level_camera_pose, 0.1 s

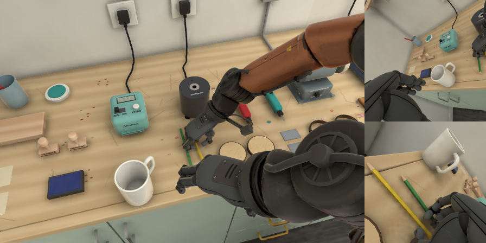R 20 641 402, 0 100 0, -94 0 -33, 8, tips 15 25 90, 15 55 91, 6 36 63, -8 34 55. L 40 377 155, 0 100 0, 85 0 -53, 81, tips 13 10 103, 18 -89 104, 3 -89 105, -11 -90 102. Camera 647, -3 79 61, 100 4 0
R505660350500600500406500467008t500500500i500500500m500500500r500500500 L510594289500600500585500447081t500500500i500500500m500500500r500500500

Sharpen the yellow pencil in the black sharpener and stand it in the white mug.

R505662350500600500406500467008r500499499
